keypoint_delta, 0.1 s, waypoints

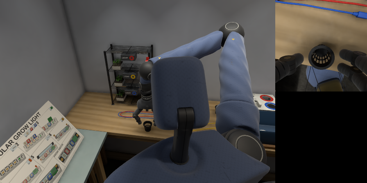R 21 753 809, 0 100 0, 100 0 -3, 68, tips 0 -46 173, 15 45 175, -15 45 175. Base. Camera 820, -3 55 84, 100 5 0

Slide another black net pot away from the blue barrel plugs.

R499520498504500501495501502t500500499i500499500m500500500 B500500500
